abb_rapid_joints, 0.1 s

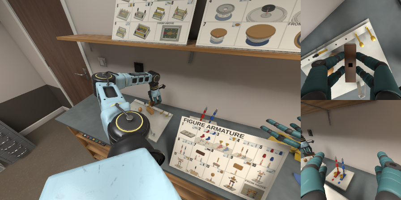R joints 68 -2 -52 42 -56 46 -166, 643 164 337, 21 97 -8, 98 -21 0, 112, tips 19 -66 131, 19 66 131, -19 66 131, -19 -66 131. L joints 83 110 -95 90 94 -71 80, 298 646 154, 12 3 -99, 19 -98 0, 17, tips 18 15 130, 19 -18 131, -19 -17 131, -19 16 130. Torso joints 800. Base. Head 72 38. Camera 79 86 652, 24 75 -62, 95 -30 0
T_ROB_R: MoveAbsJ [68.1,-1.9,-52.0,41.9,-55.9,45.6,-166.4], vmax, fine, tool0;
T_ROB_R: g_MoveTo 111.7;
T_ROB_R: Set_thumb [18.6,-66.0,131.1];
T_ROB_R: Set_index [18.6,65.9,131.1];
T_ROB_R: Set_middle [-18.6,65.8,131.2];
T_ROB_R: Set_ring [-18.6,-65.9,131.1];
T_ROB_L: MoveAbsJ [82.6,110.3,-94.6,89.5,93.7,-71.3,79.6], vmax, fine, tool0;
T_ROB_L: g_MoveTo 17.2;
T_ROB_L: Set_thumb [18.5,15.4,130.2];
T_ROB_L: Set_index [18.6,-18.1,131.0];
T_ROB_L: Set_middle [-18.6,-17.3,130.7];
T_ROB_L: Set_ring [-18.6,16.3,130.4];
Set_torso [799.5];
Set_base [0.0,0.0,0.0];
Set_head [72.4,38.3];

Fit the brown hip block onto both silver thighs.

T_ROB_R: MoveAbsJ [68.1,-1.8,-52.0,42.0,-55.9,45.6,-166.4], vmax, fine, tool0;
T_ROB_R: Set_thumb [18.6,-65.8,131.2];
T_ROB_R: Set_index [18.6,65.7,131.2];
T_ROB_R: Set_middle [-18.6,65.7,131.2];
T_ROB_R: Set_ring [-18.6,-65.7,131.2];
T_ROB_L: MoveAbsJ [82.9,98.8,-89.8,83.6,92.3,-75.9,81.1], vmax, fine, tool0;
T_ROB_L: g_MoveTo 2.4;
T_ROB_L: Set_thumb [18.5,-7.1,119.1];
T_ROB_L: Set_index [18.6,16.3,111.2];
T_ROB_L: Set_middle [-18.6,15.9,111.1];
T_ROB_L: Set_ring [-18.6,-16.5,111.1];
